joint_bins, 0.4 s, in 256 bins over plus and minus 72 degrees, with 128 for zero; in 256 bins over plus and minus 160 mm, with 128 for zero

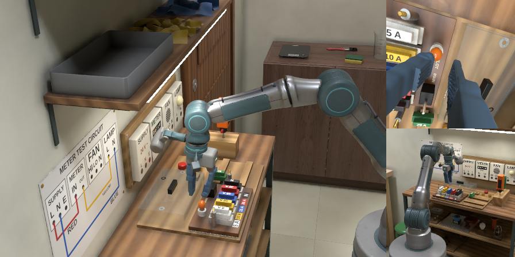R joints 7 32 75 -2 69 105, 665 -90 111, 8 -4 -100, 92 -38 9, 26. Torso joints 26. Base. Camera 740 1211 984, -5 -89 -45, -100 8 -4

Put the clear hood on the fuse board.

128 122 141 120 96 58 73 128 128 128 128
